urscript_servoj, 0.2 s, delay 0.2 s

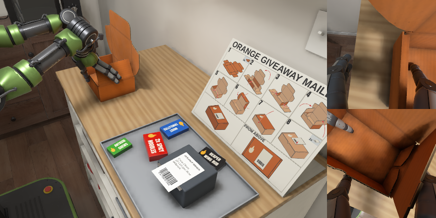R joints -20 1 105 30 -96 70, 492 -31 76, 43 1 -90, 57 -78 26, 126, tips 0 -76 145, 12 74 147, -12 74 147. L joints 2 1 94 37 -77 76, 559 182 23, 40 8 -91, 0 -100 -9, 126, tips 0 75 145, 12 -74 147, -12 -74 146. Torso joints 731. Base. Camera 235 -916 624, 41 67 -62, 85 -52 1
servoj([-0.3521, 0.0096, 1.8383, 0.5194, -1.6706, 1.2203]) # right
rq_move(0) # right
set_thumb([0.000, -0.076, 0.145]) # right
set_index([0.012, 0.074, 0.147]) # right
set_middle([-0.012, 0.074, 0.147]) # right
servoj([0.0356, 0.0197, 1.6415, 0.6489, -1.3499, 1.3210]) # left
rq_move(0) # left
set_thumb([0.000, 0.075, 0.145]) # left
set_index([0.012, -0.074, 0.147]) # left
set_middle([-0.012, -0.074, 0.146]) # left
set_torso([0.731])
set_base([0.000, 0.000, 0.0000])

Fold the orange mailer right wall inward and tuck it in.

servoj([-0.3822, 0.0253, 1.8311, 0.4922, -1.6767, 1.2222]) # right
set_thumb([0.000, -0.074, 0.146]) # right
set_index([0.012, 0.072, 0.147]) # right
set_middle([-0.012, 0.074, 0.146]) # right
servoj([0.0050, 0.0221, 1.6161, 0.5853, -1.3279, 1.3358]) # left
set_thumb([0.000, 0.072, 0.147]) # left
